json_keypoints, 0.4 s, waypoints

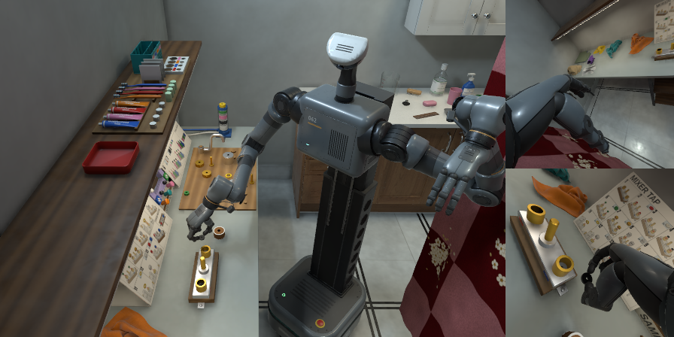R 540 -247 84, 1 0 -100, 96 -27 0, 8, tips 17 29 107, 25 63 109, 6 44 68, -13 41 61. L 266 441 545, 0 0 -100, -100 0 0, 96, tips 17 13 122, 29 -106 123, 6 -107 125, -18 -107 121. Base. Camera 1124 594 1158, -58 -56 -60, -69 72 0
{"right": {"points": [539.4, -247.2, 204.3, 526.5, -243.2, 84.3, 553.5, -250.7, 84.4], "thumb": [17.5, 28.8, 107.3], "index": [25.4, 62.6, 108.5], "middle": [5.6, 43.9, 68.3], "ring": [-13.3, 40.9, 60.8]}, "left": {"points": [265.6, 441.6, 664.8, 207.6, 441.2, 544.8, 323.6, 441.2, 544.8], "thumb": [16.9, 12.7, 121.9], "index": [29.1, -106.0, 123.5], "middle": [5.6, -106.9, 124.6], "ring": [-18.0, -107.0, 121.0]}, "base": [0.0, 0.0, 0.000]}

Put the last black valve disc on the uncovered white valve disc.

{"right": {"points": [559.3, -209.1, 205.7, 547.2, -207.8, 85.6, 571.9, -208.2, 85.7], "thumb": [18.1, 30.9, 106.4], "index": [25.4, 60.0, 107.5], "middle": [5.6, 44.0, 68.0], "ring": [-13.5, 41.1, 60.5]}, "left": {"points": [265.8, 441.5, 664.9, 207.8, 441.1, 544.9, 323.8, 441.1, 544.9]}}
